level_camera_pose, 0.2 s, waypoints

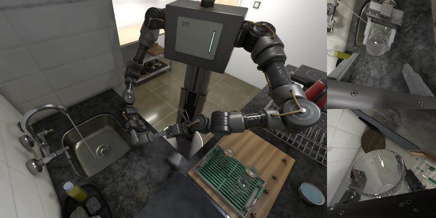R -95 676 419, 42 9 -90, 61 71 35, 67. L 14 611 410, -78 61 10, 59 69 41, 90. Base. Camera 1637, 2 72 70, 100 -3 0
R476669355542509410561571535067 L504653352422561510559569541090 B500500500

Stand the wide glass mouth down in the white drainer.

R487667351545509411561570538057 L504653352422562510560569541090
